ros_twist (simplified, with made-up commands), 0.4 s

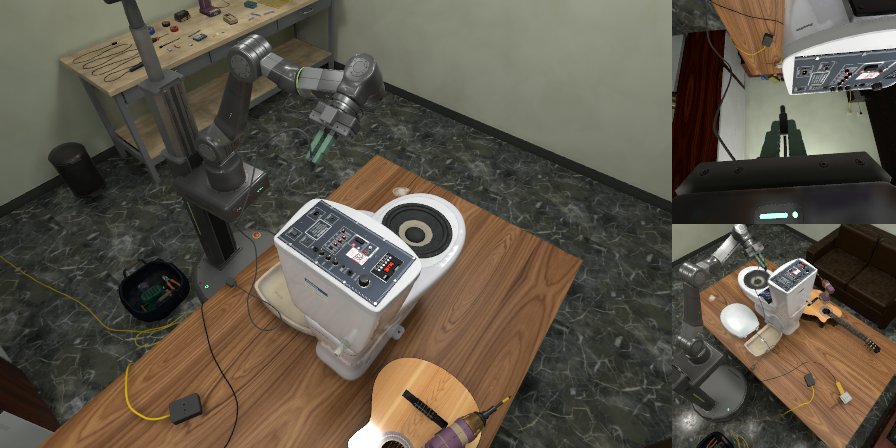R 615 -169 744, -9 -82 -57, 99 -11 0, 10. Camera 1033 -745 1351, -34 55 -77, 85 53 1

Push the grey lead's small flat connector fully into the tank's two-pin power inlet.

twist: {linear: {x: 0.000, y: 0.000, z: 0.000}, angular: {x: 0.00, y: 0.00, z: 0.00}}
gripper: {position: 0.000}
